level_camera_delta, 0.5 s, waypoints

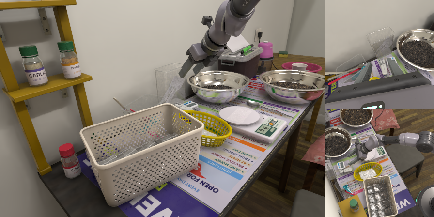R 83 235 780, -37 71 60, 85 0 53, 54. Camera 433, -3 44 90, 100 6 0

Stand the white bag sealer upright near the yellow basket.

R496611510505500502500
